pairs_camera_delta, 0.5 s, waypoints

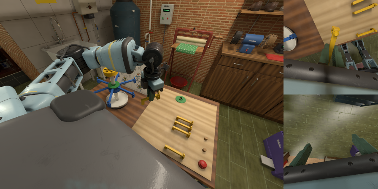R 518 223 96, 0 71 70, 15 -69 71, 110. L 42 14 503, 1 73 69, 44 61 -66, 11. Base. Head 39 44. Camera 1425, 0 -72 -69

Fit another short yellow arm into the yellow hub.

R: position x=+0 y=+0 z=+0 | L: position x=-114 y=-131 z=+32 rotation rx=-0.3 ry=-25.0 rz=-23.9 grip=-11 | head pan=-0.1 tilt=+0.0
